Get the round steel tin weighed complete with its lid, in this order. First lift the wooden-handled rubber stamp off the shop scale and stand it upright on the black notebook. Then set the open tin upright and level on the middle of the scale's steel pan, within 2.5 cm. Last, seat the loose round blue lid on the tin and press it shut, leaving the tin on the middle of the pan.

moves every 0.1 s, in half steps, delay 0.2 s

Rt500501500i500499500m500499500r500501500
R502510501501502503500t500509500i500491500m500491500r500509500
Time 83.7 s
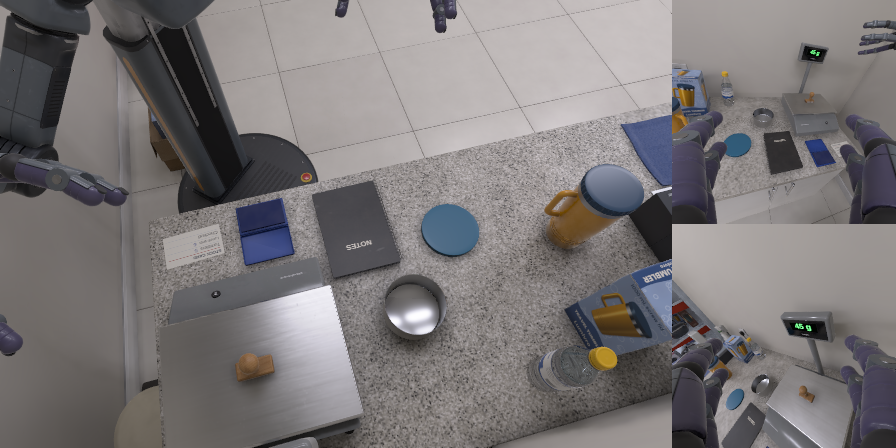C563 R431588286580534451441535428151t522413676i522587676m478587676r478413676e349657364 L523616410490538408401484504151t522588676i522412676m478412676r478588676e498670535

R505526503501506506500t500512500i500488500m500488500r500512500
R513550506504510509500t500511500i500489500m500489500r500511500
R519574507506514513500t500507499i500490499m500490499r500510499
R527592506505518518500t500505500i500489500m500489500r500511500
R535598501505518518500t500505500i500489500m500489500r500511500
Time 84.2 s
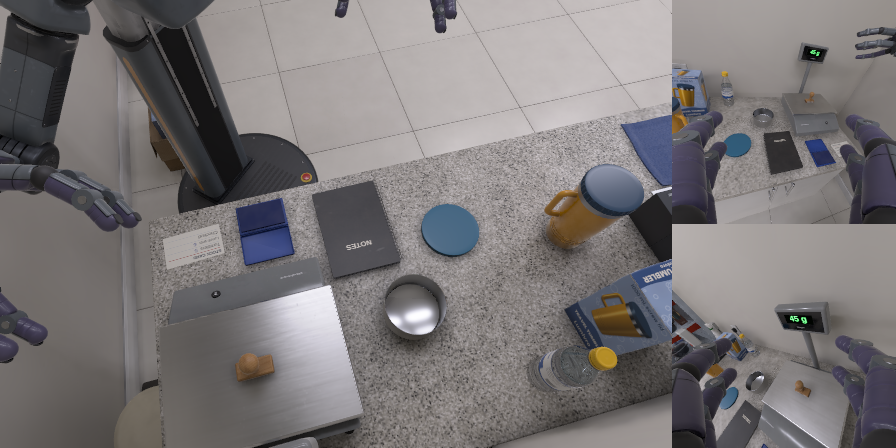C563 R433599287574541446433532433126t522427676i522572676m478572676r478428676e347660369 L523616410490538408401484504151t522588676i522412676m478412676r478588676e498670535

R541594495505518518500t500507500i500495500m500495500r500505500
R544588490508522521500t500508500i500496500m500496500r500504500e489490495
R548586488508526524500t500508500i500496500m500496500r500504500
R553588484508526524500t500500501i500493500m500493500r500507500
R555590481508524524500t500508501i500480500m500480500r500520500
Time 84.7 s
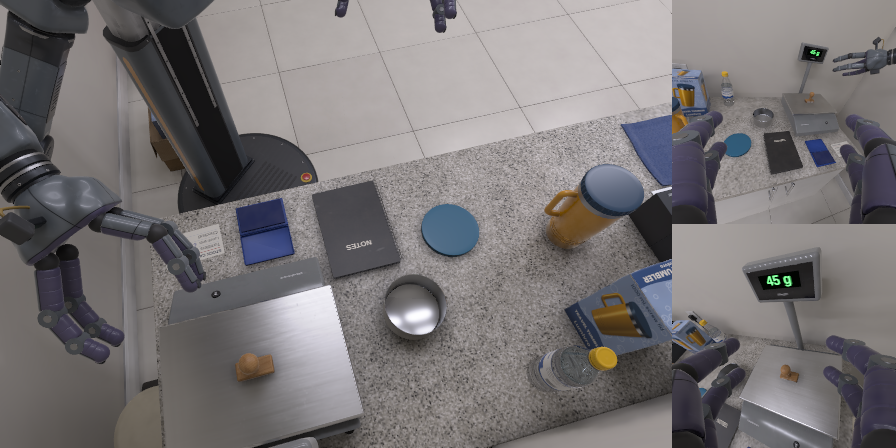C563 R442623285555555437418523448107t522436676i522563676m478563676r478437676e344661373 L522616410490538408401484504151t522588676i522412676m478412676r478588676e498670535

R558588480508524524500t500501500i500499500m500499500r500501500e520452439
R556584479508522521500t500510499i500492500m500492500r500508500
R555580478507520519500t500499499i500510500m500510500r500490500
R544566483506518516500
R529544488504512512500e524450456
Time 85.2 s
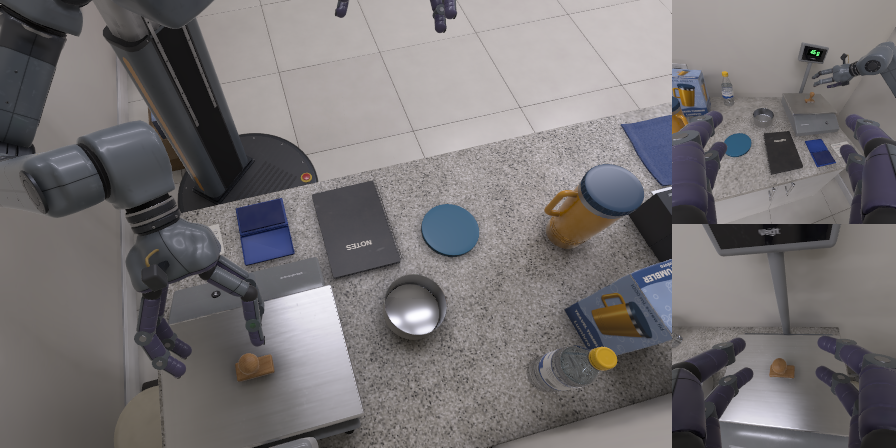C563 R457648280527569432405507469088t522444676i522551676m478551676r478449676e347649359 L523616410490538408401484504151t522588676i522412676m478412676r478588676e498670535

R513524494501506506500e507458471
R504508498
R500500500
hold
hold
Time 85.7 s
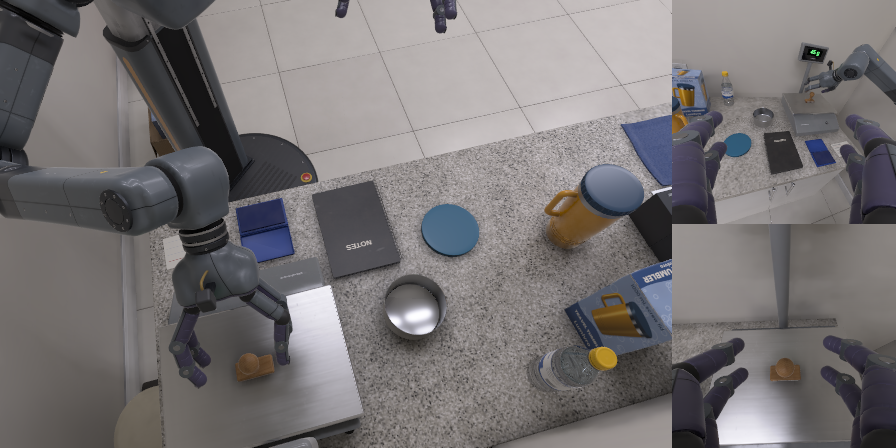C563 R462657278516572432403500477099t522441676i522559676m478559676r478441676e352639349 L522616410490538408401484504151t522588676i522412676m478412676r478588676e498670535

hold
R501512498t500506500i500496500m500496500r500504500
R500528496
R501546491t500505500
R501556487500498500500i500496500m500496500r500504500
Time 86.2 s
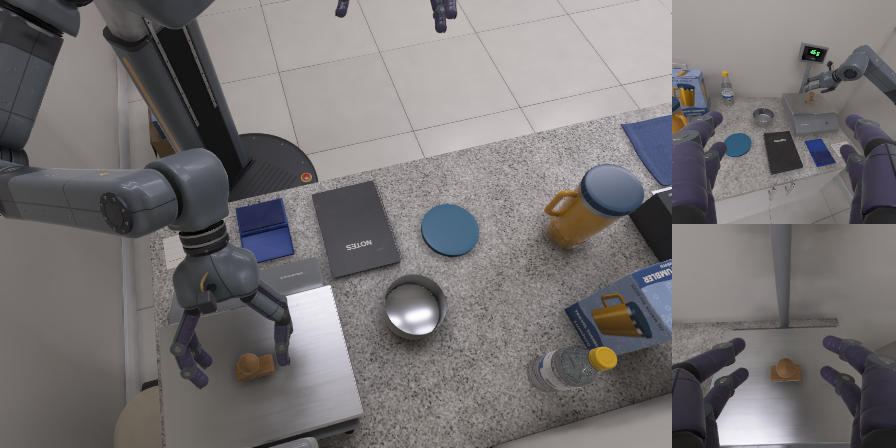C563 R462659277516572432403500477095t522444676i522558676m478558676r478442676e352639349 L523616410490538408401484504151t522588676i522412676m478412676r478588676e498670535

R501560487i500496500m500496500r500504500
R503554488500498500500t500503500i500496500m500496500r500504500e495502504
R502540494500498500500t500502500e494488498
R499526497t500506499i500492499m500492499r500508499e493484496
R500518500t500506500i500493500m500493500r500507500e495490497
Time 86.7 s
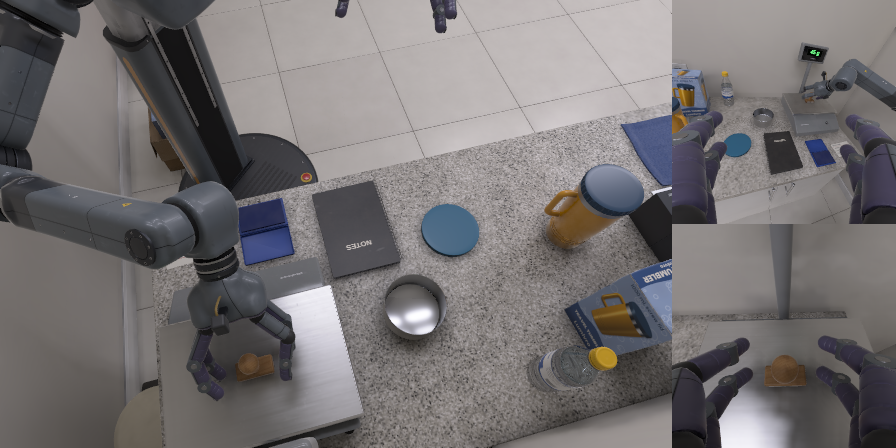C563 R463673274517572433403500476085t522448676i522552676m478552676r478448676e351641351 L523616410490538408401484504151t522588676i522412676m478412676r478588676e498670535

R500516500t500512500i500488500m500488500r500512500e497500501
R500510500t500512500i500488500m500488500r500512500
Rt500503500i500498500m500498500r500502500
Rt500504500i500492499m500490499r500509499
Rt500509498i500486497m500484497r500515497
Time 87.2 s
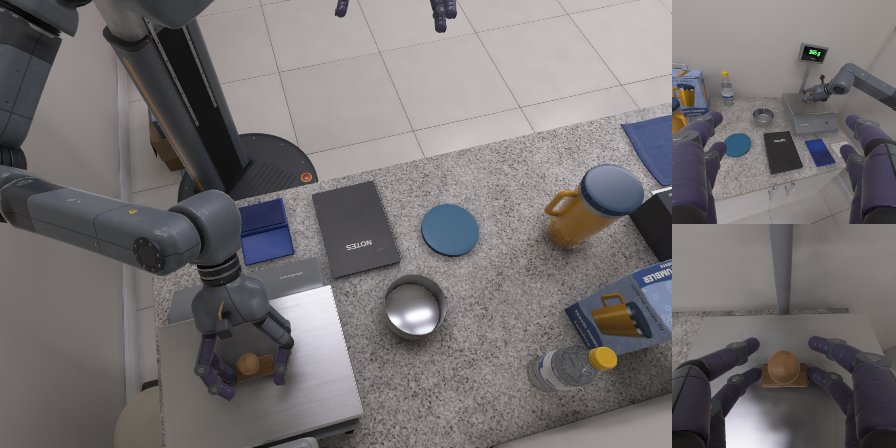C563 R463677274517572432403500475057t522462676i522539676m478541676r478461676e350639350 L522616410490537408401484504151t522588676i522412676m478412676r478588676e498670535

Rt500513497i500480495m500479495r500520495
Ri500486497
R500502500t500503499i500494499m500481496r500517496
R500494500t500493503i500512504m500494501r500504501
R500482500
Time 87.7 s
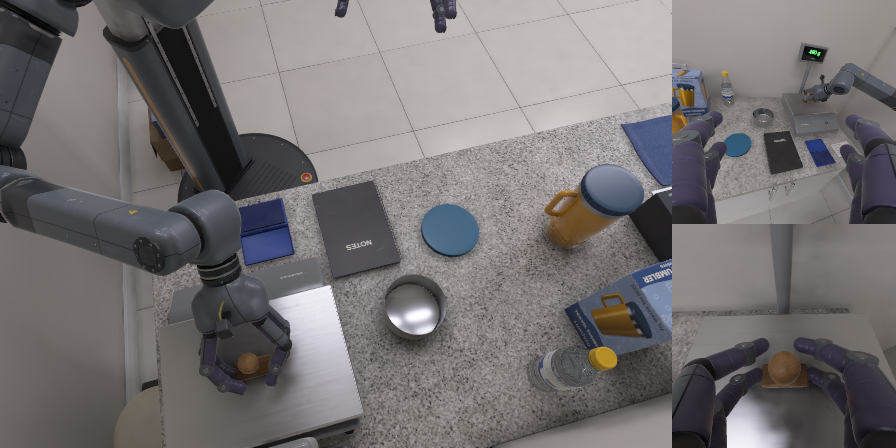C563 R463677274517572432403500475028t522474673i522521672m478539675r478463675e350639350 L523616410490538408401484504151t522588676i522412676m478412676r478588676e498670535

R500466500m500492500r500506500
R500460500m500491499r500508499
R501466503r500509499
R502476501m500490498r500510498
R500488500m500489498r500511498
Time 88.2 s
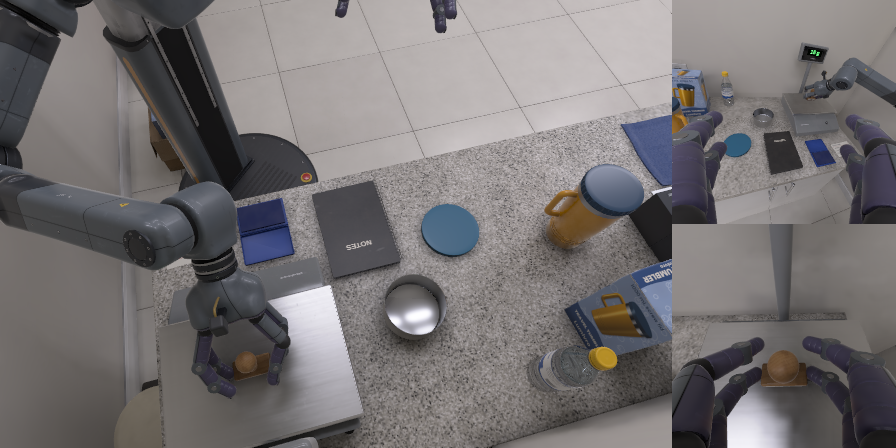C563 R463670274517572433403500475047t522467676i522533676m478538677r478461677e350637349 L523616410490538408401484504151t522588676i522412676m478412676r478588676e498670535

Rm500488498r500512498
Rr500513498
Rm500487497r500514497
R502500504m500486497
R509500515500496500500m500485497r500515497
R519498533500494500500m500484496r500516496e503508502
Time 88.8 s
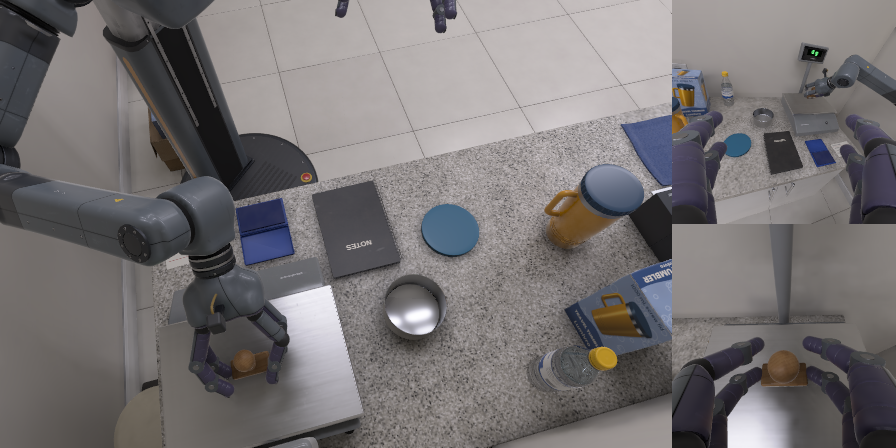C563 R463668274517572433403500475047t522467676i522533676m478538677r478462677e350636349 L523616410490538408401484504151t522588676i522412676m478412676r478588676e498670535

R533498557500490500500r500517496e508512503
R544500576500486500500m500483496r500518496e512512500
R549500586500486500500m500482496r500518496e515512498
R552498590500484500500m500481495r500519496e522516500
R552498593500484500500r500520495e526518500
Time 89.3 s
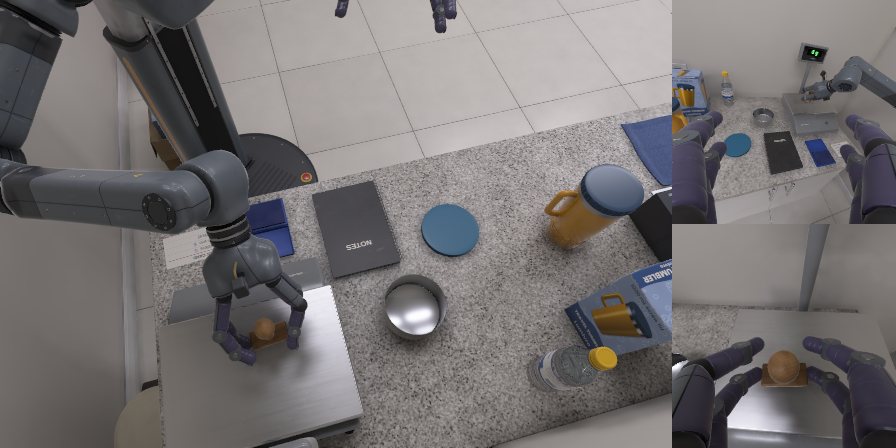C563 R472668290524572435406500466047t522466676i522533676m478538677r478462677e353639349 L523616410490538408401484504151t522588676i522412676m478412676r478588676e498670535

R552502593500484500500m500480495e531522501
R553500591500484500500m500479495r500521495e535526501
R553500591502484501500m500479494r500522494e538530503
R553500591500484500500m500478494r500523494e542532505
R554500594501482498500m500477494r500524494e543532506
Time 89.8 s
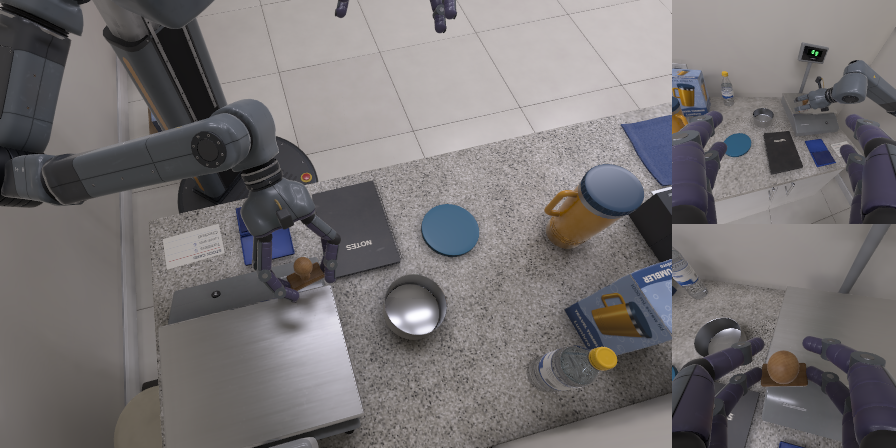C563 R486668313532572438411499453047t522466676i522533676m478538676r478462677e359643349 L523616410490538408401484504151t522588676i522412676m478412676r478588676e498670535

R552504593501482498500e542514498
R550510589500482500500m500476493r500525493e542504494
R546520580500482500500m500475493
R540532571503484499500r500526493
R533542557503490499500m500474493r500527493e523506501
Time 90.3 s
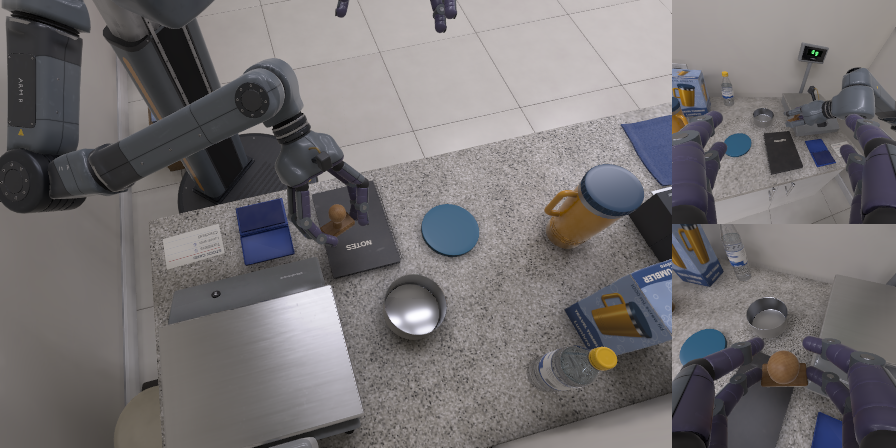C563 R500670338542572444420499440048t522466676i522533676m478537676r478462676e372649349 L523616410490538408401484504151t522588676i522412676m478412676r478588676e498670535

R524552541m500473492r500528492e515500498
R514560526500498500500e505510508
R508566517m500472492r500529492e496514509
R505568510501498498500m500471492r500530491e492498497
R505568508e496478483
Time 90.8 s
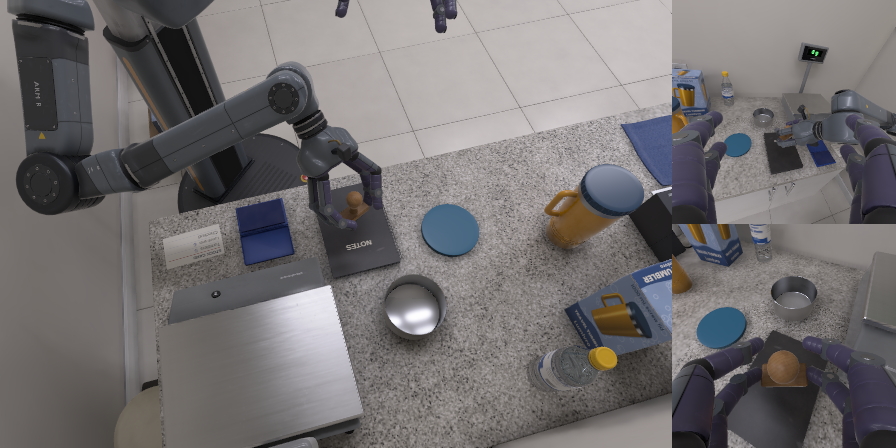C563 R507685351545572447424499435048t522466676i522533676m478537676r478462676e378654352 L523616410490538408401484504151t522588676i522412676m478412676r478588676e498670535

R501558506500498500500m500470491r500531491e502470478
R501544506r500532490e506472480
R499530502m500469491e504480486
R500518500m500468491r500533490e501486491
Rm500468490
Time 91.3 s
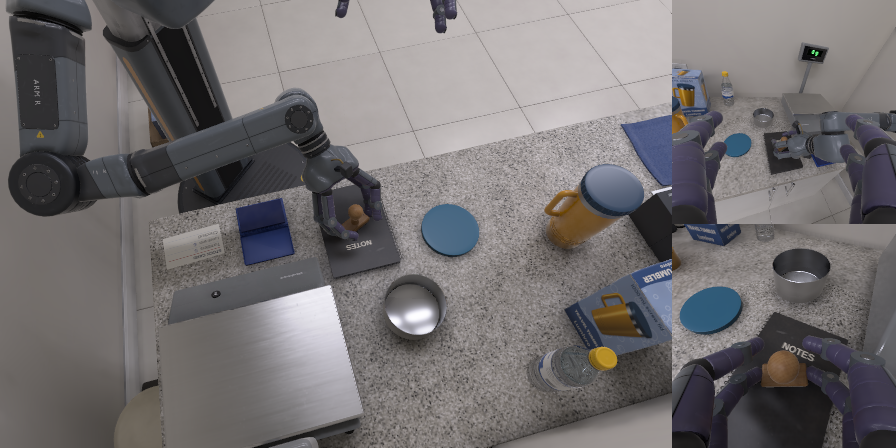C563 R508699352545572447425500434048t522466676i522533676m478537676r478463676e379649348 L523616410490538408401484504151t522588676i522412676m478412676r478588676e498670535

R498508499m500467490r500534489
Rm500466490
Rm500466489r500535489
Rt500494500i500506500m500471491r500530490
R498506499t500486500i500515500m500480493r500521493
R500504500t500479500i500522500m500490496r500510496
R499498502t500475500i500526500m500502500r500498500
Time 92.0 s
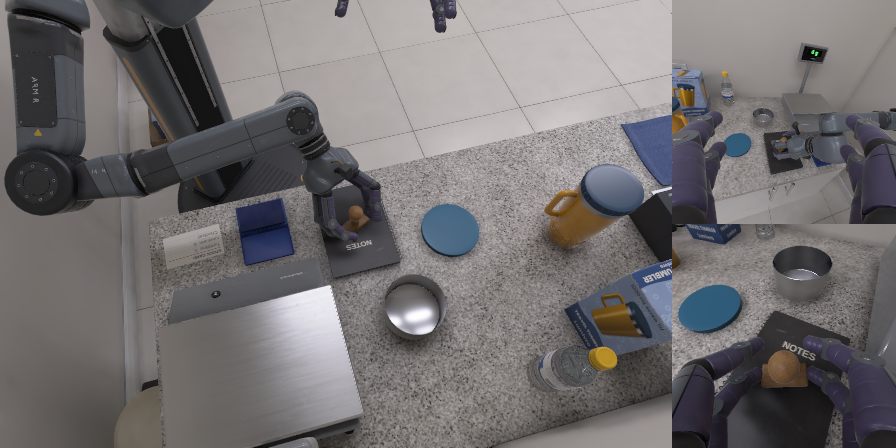C563 R508700352546572447425500434050t522465676i522534676m478537676r478463676e379647347 L522616410490537408401484504151t522588676i522412676m478412676r478588676e498670535

R499490502t500476500i500527500m500515503r500486503
R498478499t500475500i500527500m500526504r500474504
R500462500t500479500i500524499m500542501r500458501
R500440500t500487500m500535498r500465498
R500422500t500493500r500477497
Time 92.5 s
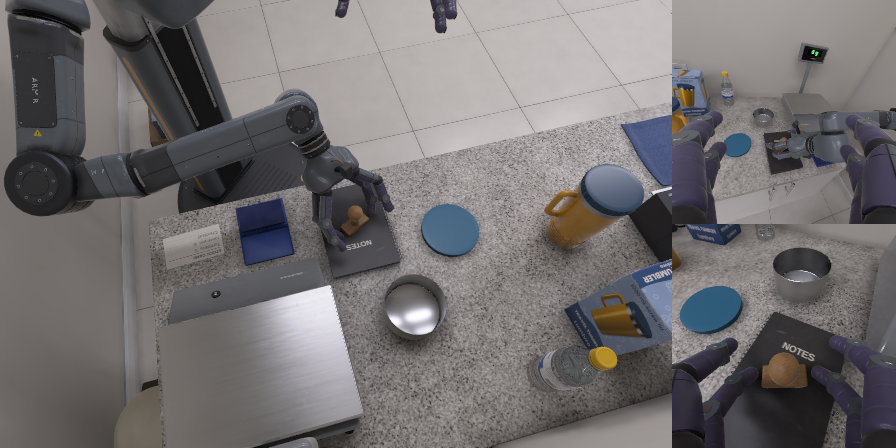C563 R508698352546572448425500434125t522428677i522572677m478552678r478449678e379646346 L523616410490538408401484504151t522588676i522412676m478412676r478588676e498670535

R503410495t500496500m500508498
R507408485500498500500t500496499m500503499r500497499
R518420464500496500500
R529438443498492499500t500501500
R539466425498490499500t500501500
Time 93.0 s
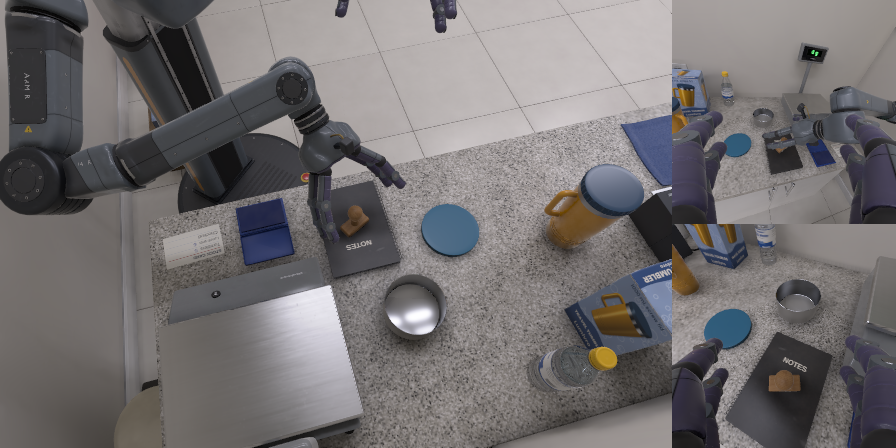C563 R509675350547572448426500433151t522411676i522588676m478587676r478413676e381639342 L523616410490537408401484504151t522588676i522412676m478412676r478588676e498670535

R542490415498488499500
R542512413499488497500
R541526414499488497500
R538542422499490497500
R535554430498490496500
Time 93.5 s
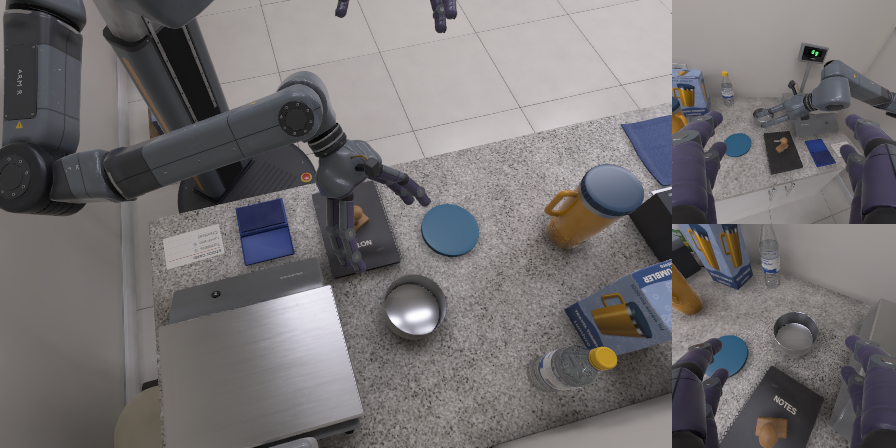C563 R519669331551571452432500427151t522412676i522588676m478587676r478413676e382636341 L523616410490538408401484504151t522588676i522412676m478412676r478588676e498670535

R530562438498492496500
R523560449498494499500
R517546463498494499500
R511530479
R504516493
